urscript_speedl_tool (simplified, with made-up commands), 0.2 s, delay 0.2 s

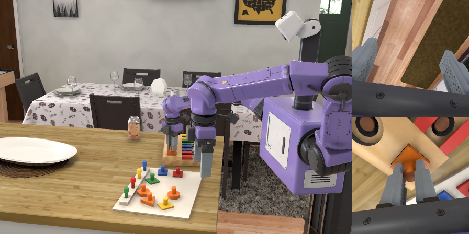R -7 680 1741, 0 100 0, 77 0 -63, 18. L 82 453 1030, 0 100 0, 13 0 -99, 94. Base. Camera 757, 1 29 96, 100 -2 0

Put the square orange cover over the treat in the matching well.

right: speedl(in_tool([0.000, 0.000, 0.000, 0.00, 0.00, 0.00]), a=5)
right: rq_move(255)
left: speedl(in_tool([0.000, 0.000, 0.000, 0.00, 0.00, 0.00]), a=5)
left: rq_move(0)
set_base([0.000, 0.000, 0.00])
